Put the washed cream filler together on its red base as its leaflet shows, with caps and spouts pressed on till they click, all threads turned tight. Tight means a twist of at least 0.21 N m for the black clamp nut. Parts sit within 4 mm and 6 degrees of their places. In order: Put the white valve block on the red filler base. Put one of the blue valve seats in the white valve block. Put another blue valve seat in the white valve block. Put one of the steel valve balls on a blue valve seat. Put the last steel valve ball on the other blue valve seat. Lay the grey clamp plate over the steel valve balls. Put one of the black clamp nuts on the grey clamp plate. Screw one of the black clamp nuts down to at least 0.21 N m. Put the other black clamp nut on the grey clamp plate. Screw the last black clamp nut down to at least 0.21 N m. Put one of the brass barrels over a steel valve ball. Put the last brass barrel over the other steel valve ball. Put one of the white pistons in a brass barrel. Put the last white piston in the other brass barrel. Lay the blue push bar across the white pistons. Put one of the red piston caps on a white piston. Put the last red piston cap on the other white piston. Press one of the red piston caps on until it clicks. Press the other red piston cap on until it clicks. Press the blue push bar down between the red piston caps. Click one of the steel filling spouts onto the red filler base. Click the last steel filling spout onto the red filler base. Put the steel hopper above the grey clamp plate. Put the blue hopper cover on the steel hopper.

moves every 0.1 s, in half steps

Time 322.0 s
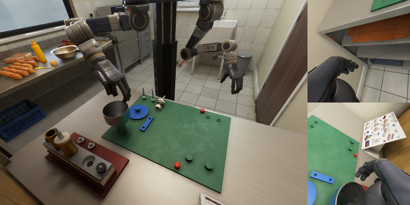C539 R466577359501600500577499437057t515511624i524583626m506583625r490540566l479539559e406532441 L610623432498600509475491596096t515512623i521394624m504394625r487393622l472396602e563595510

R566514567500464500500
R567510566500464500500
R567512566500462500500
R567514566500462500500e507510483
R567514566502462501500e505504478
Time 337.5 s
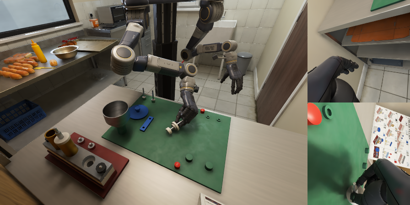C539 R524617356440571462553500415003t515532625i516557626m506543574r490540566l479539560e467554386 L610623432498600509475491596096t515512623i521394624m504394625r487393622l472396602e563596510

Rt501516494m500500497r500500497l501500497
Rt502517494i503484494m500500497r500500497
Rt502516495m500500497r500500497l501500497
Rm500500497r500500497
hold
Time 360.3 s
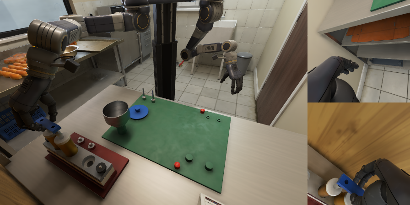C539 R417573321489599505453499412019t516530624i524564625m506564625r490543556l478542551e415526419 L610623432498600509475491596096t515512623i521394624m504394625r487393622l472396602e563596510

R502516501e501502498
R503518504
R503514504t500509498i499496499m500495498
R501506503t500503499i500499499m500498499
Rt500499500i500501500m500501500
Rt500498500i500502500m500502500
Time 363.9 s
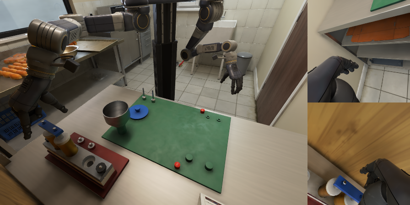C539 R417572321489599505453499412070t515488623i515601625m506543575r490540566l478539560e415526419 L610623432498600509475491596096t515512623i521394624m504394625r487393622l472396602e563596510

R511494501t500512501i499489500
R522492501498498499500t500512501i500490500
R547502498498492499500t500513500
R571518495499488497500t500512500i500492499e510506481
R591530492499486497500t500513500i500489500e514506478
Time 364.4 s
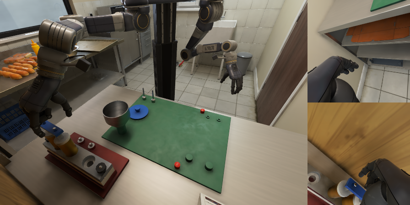C539 R427574320490599504458499409046t515505624i515588626m506543575r490540566l478539560e416526417 L610623432498600509475491596096t515512623i521394624m504394625r487393622l472396602e563596510

R598536491499486497500t500513500i500489500 Le501502498
R601538490500484496500t500511500i500488500
R600536492500484496500t500510500i500495500
R600540492499484497500i500494500
R600538492499484497500t500502500i500496500
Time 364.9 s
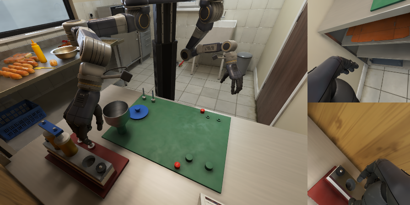C539 R451583317493600502470500405023t515521624i515574626m506543575r490540566l478539560e422531408 L610623432498600509475491596096t515512623i521394624m504394625r487393622l472396602e563596510

R601538493500484496500t500499500i500498500e537524461
R601536490500484496500t501504499i501493499m500500499r500500499l501500499e539516462
R601536490497484496500t500502500i500499500r500501500l501500500
R600536492497486496500t500504499i500495499r500500499
R600538492499486497500t500499500i499502500m500501501r500500501
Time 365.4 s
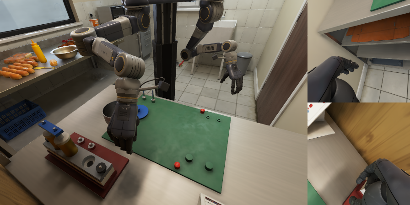C539 R481595314496600501486500401017t515524624i515569625m506543574r490540566l479539559e433538398 L610623432498600509475491596096t515512623i521394624m504394625r487393622l472396602e563596510

R600538492499484497500r500500501e557520462
R601538490498484495500r500500501e556518467
R598538491498484495500r500500499e560522469
R588538493499486497500r500500499e560522473
R575538495499488497500e554522479
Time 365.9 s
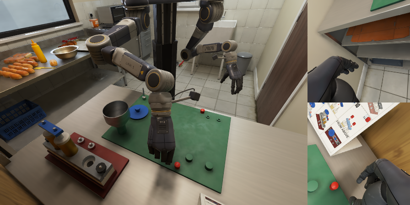C539 R508606311499600500500500400019t515523624i515570625m506544575r490540566l479539560e449544389 L610623432498600509475491596096t515512623i521394624m504394625r487393622l472396602e563596510

R549532497499492497500
R523524499
R506512501
hold
hold
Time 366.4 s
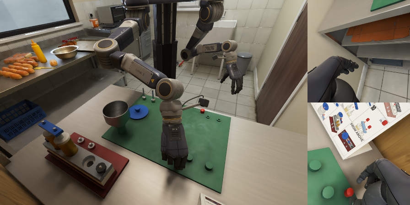C539 R515612310500600500504500400019t515523624i515570625m506544575r490540566l479539560e454547387 L610623432498600509475491596096t515512623i521394624m504394625r487393622l472396602e563596510

hold
R499506502
R499514502
R501526503
R501532503
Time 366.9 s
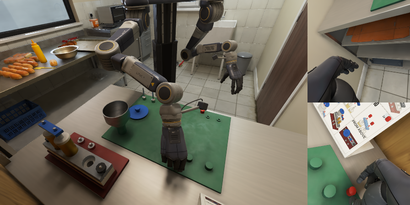C539 R515616310500600500504500400019t515523624i515570625m506544575r490540566l479539560e455549388 L610623432498600509475491596096t515512623i521394624m504394625r487393622l472396602e563596510

R499526502
R499516502
R501508503
hold
hold
Rt500503500i500496500
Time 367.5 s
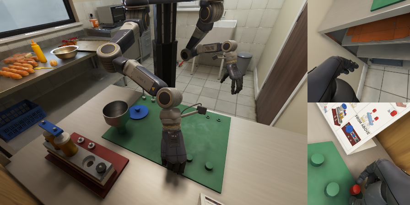C539 R515620310500600500504500400019t515523624i515570625m506544575r490540566l479539560e456551388 L610623432498600509475491596096t515512623i521394624m504394625r487393622l472396602e563596510

Rt500511500i501489500
Ri501489500
Rt500510500
Rt500499500i500498499
Rt501504498i501493497m500500498r500500499l500500499
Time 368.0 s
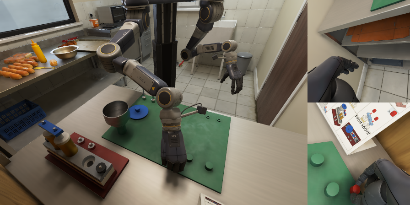C539 R515620310500600500504500400007t515531625i516563626m506544575r490540566l479539560e456551388 L610623432498600509475491596096t515512623i521394624m504394625r487393622l472396602e563596510

Rt501509497i501488496m500500497r500500497l500500497
Rt501512496m500500497
Rt501513496i502489497m500500497r500500497l501500497
Rm500500497r500500497l501501497
Rm500500497r500500497
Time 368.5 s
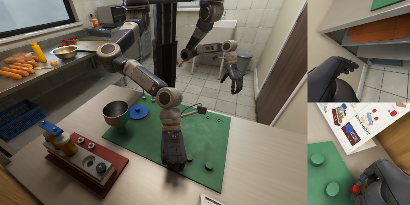C539 R515620310500600500504500400006t515531624i516561625m506544571r490540563l479539556e456551388 L610623432498600509475491596096t515512623i521394624m504394625r487393622l472396602e563596510

Rt501511497i502488496m500500497r500500497l500500498
Rm500500497r500500497l500500498
R500496500
R499484502i501488496m500500497r500501498l500501498
R494472503e493482496
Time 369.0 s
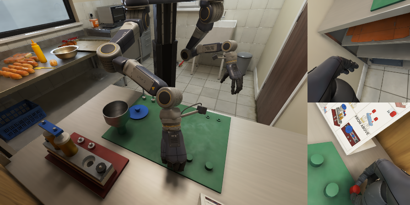C539 R515619310500600500504500400007t515531624i516561625m506545566r490540558l479540552e455551388 L610623432498600509475491596096t515512623i521394624m504394625r487393622l472396602e563596510

R470458504e470474504
R443448505m500501497r499501499l500501499e449474515
R418444508e434478526
R406444511e426476535
R404444510497498501500r500502499e430472537
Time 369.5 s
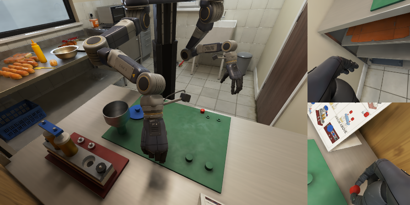C539 R498606312500600500504500400007t515531624i515561625m506546562r490541557l478541551e441544393 L610623432498600509475491596096t515512623i521394624m504394625r487393622l472396602e562596511

R404446510e435472540
R406446511500500500500e445476539
R407446509e451478540
R405446508e456478540
R404446510e456474544
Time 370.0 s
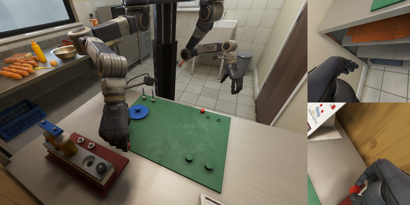C539 R472591314500600499504499400007t515531624i515561625m507546562r490543556l478541551e425537405 L610623432498600509475491596096t515512623i521394624m504394625r487393622l472396602e563596510

R406446511 Le503502499
R406444511
R404444510499500502500
R406446511
R406444511
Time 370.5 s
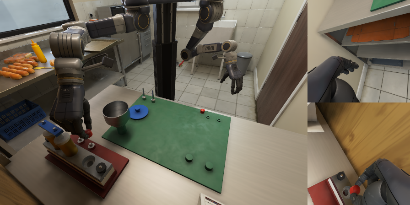C539 R445577316499600498504498400007t515531624i515561625m506546562r490543556l478541551e416532416 L610623432498600509475491596096t515512623i521394624m504394625r487393622l472396602e563596511

R408446510e486482522
R416456509e489484521
R430466508e492492514
R454486505498500499500e496500507
R478504504
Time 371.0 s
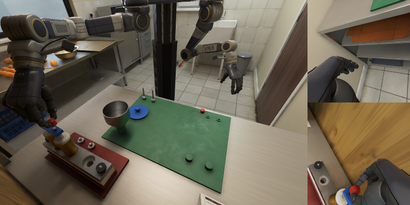C539 R425567317500600498504498400007t515531624i515561625m507546562r490543556l478541551e413529421 L610623432498600509475491596096t515512623i521394624m504394625r487393622l472396602e563596510

R492508502
hold
hold
hold
hold
R503506504502500501500
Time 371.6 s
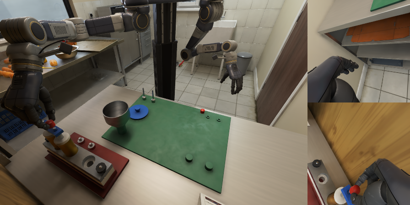C539 R423568317500600498504498400007t515531624i515561625m507546562r490543556l478541551e413530421 L610623432498600509475491596096t515512623i521394624m504394625r487393622l472396602e563596511

R504514502
R504516502
R501512503
hold
R503500504
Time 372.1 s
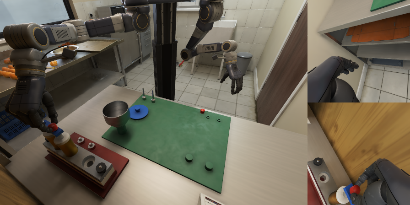C539 R424572317500600498504498400007t515531624i515561625m507546562r490543556l478541551e413532421 L610623432498600509475491596096t515512623i521394624m504394625r487393622l472396602e563596511

hold
hold
R501502503
R501506503t501509498i502491498
Rt500503499i500497499
Rt500499500i500501500
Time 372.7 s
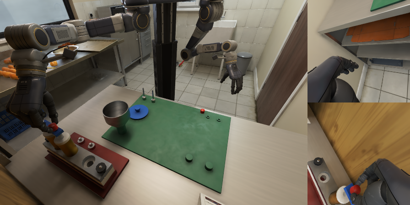C539 R424572317500600498504498400008t515531624i515562625m506546562r490543556l478541551e413532421 L610623432498600509475491596096t515512623i521394624m504394625r487393622l472396602e563596511

Rt500498500i499502500
Rt500497500i500503500
Rt500496500i500504500
Rt500494500i500506500m500499505r500498503l500500503
Rt500496500i500505500m500498507r500498506l500499503
